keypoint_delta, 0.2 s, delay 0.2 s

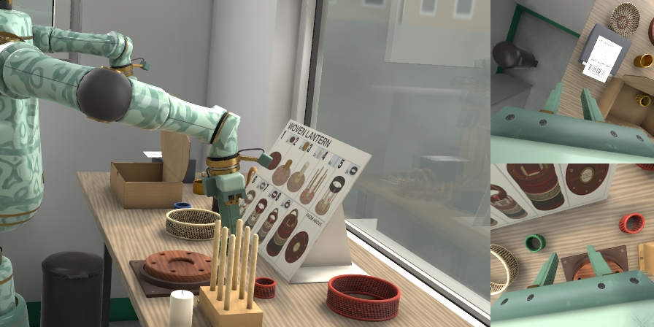R 8 447 1466, 19 98 5, 31 -1 -95, 55. L -317 354 2223, 22 97 12, 49 0 -87, 35. Base. Camera 535, 2 21 98, 100 -8 0

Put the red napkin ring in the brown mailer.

R544500409496502498496501498 L500500500 B500500500
